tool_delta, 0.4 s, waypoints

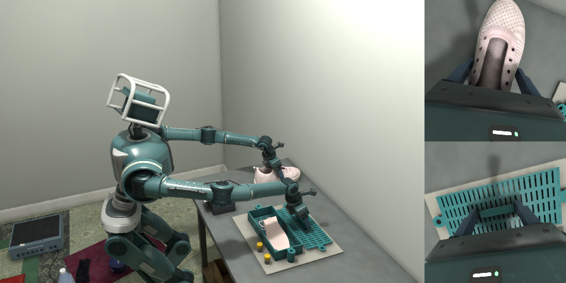R 348 1093 1333, 35 93 10, 31 -2 -95, 82. L 291 1087 1709, 34 93 13, 37 -1 -93, 92. Base. Camera 1133, -2 46 89, 100 4 0

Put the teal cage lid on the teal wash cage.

R500500500501500499448 L500500500499500500491 B500499500
